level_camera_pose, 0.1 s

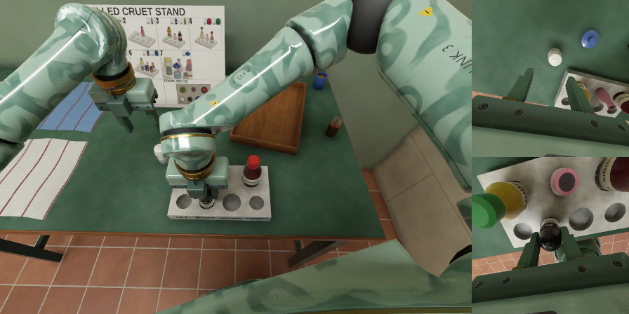R -71 446 199, 0 100 0, 100 0 -1, 35. L -223 373 339, 0 100 0, 100 0 1, 56. Base. Head -15 56. Camera 1329, 0 83 56, 100 0 0
R482611300500600500600500499035 L444593335500600500600500501056 B500500500 E500500

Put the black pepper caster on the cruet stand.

R482612300500600500600500499029
